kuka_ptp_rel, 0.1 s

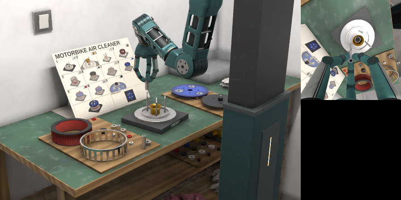R joints 5 5 116 -32 -93 -136, 420 -89 979, 0 0 -100, -51 86 0, 9, tips 0 -13 152, 11 6 153, -12 7 152. Torso joints 811. Base. Camera -730 1197 1541, 62 -70 -36, -75 -66 0

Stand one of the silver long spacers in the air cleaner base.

PTP_REL {A1 0.04, A2 -0.29, A3 -0.53, A4 0.03, A5 0.72, A6 0.40}
GRIP(0.0)
